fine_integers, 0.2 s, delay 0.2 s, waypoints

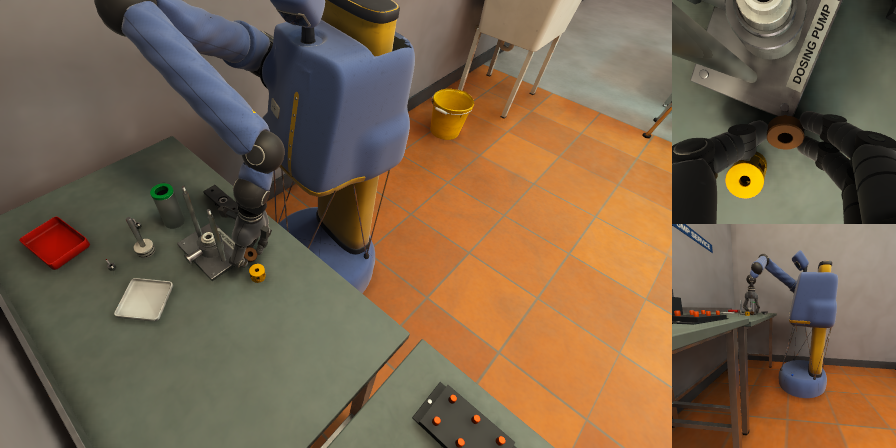R 477 312 828, 8 -16 -98, -89 -46 0, 31, tips 0 -28 176, 15 26 178, -15 26 178. Base. Camera 705 942 1697, -42 -50 -76, -79 61 4
47685,31231,82839,25951,-15822,2247,3129,0,-2781,17637,1517,2625,17811,-1517,2571,17810,0,0,0

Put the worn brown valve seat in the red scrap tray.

47685,31231,88839,25953,-15827,2250,1646,0,-1918,17405,1517,2077,17651,-1517,1833,17635,1,0,0
